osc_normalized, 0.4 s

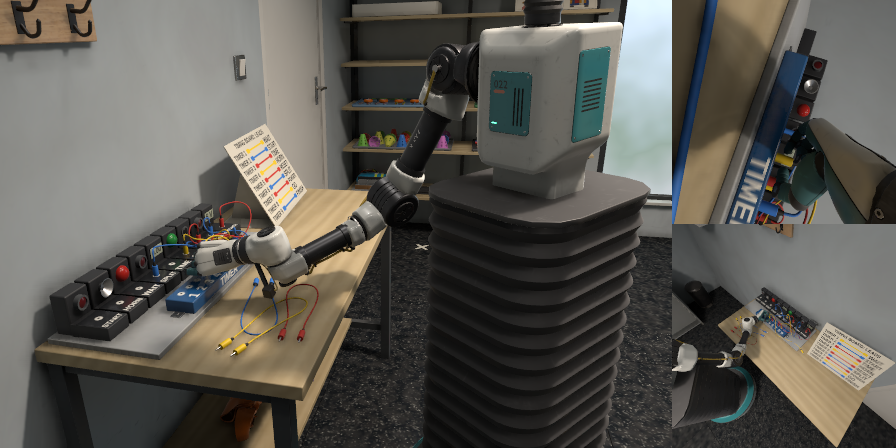R 477 -555 776, -2 -91 -41, 100 -5 5, 11, tips 16 29 106, 18 65 108, 6 44 65, -10 41 58, -22 40 52. Base. Camera 893 606 1307, -54 -77 -34, -81 58 -3

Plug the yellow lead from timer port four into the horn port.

[-0.001, 0.025, 0.036, 0.000, 0.000, 0.000, 0.75, 0.006, 0.007, 0.003, 0.004, -0.008, 0.004, 0.000, 0.000, 0.037, 0.000, -0.007, 0.024, -0.004, 0.000, 0.015, 0.000, 0.000, 0.000]
